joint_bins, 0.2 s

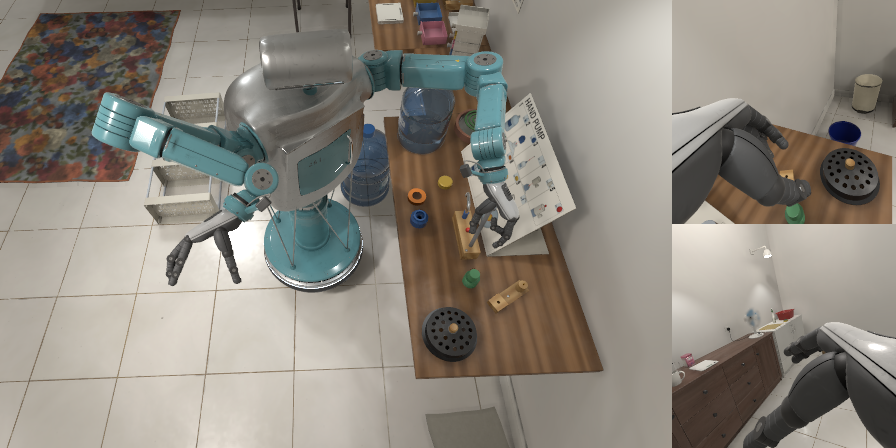R joints 19 141 11 138 -105 107 2, 392 -474 426, 64 -57 -51, -53 -81 24, 96, tips 15 -12 123, 21 106 124, 4 106 125. L joints 114 38 -91 93 72 -57 83, 652 104 274, 10 -49 -87, -98 -18 -1, 30, tips 15 -16 124, 15 -77 125, 6 -44 75. Torso joints 212. Base. Camera 806 -463 1153, -41 31 -86, 64 77 -3

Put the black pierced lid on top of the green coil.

130 128 128 128 128 128 127 255 128 128 128 128 128 128 128 128 128 117 107 121 112 105 141 159 80 128 128 128 128 128 128 128 128 128 127 128 128 128
